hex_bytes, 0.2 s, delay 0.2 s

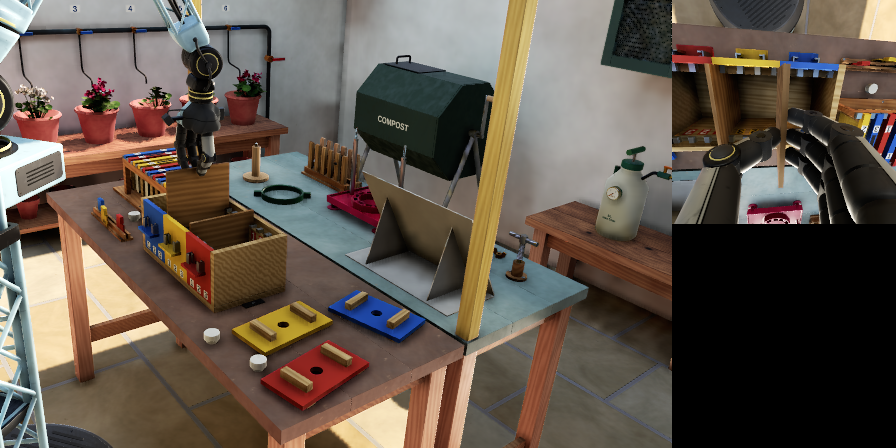R -322 558 1625, -6 100 8, -61 -10 78, 2, tips 0 -15 175, 30 10 178, 0 11 178, -30 11 178. Base. Camera 832, 3 40 92, 100 -7 0

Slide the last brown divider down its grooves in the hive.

7FC7E5955800800800FF0800800800800800800800800800800800800800800800
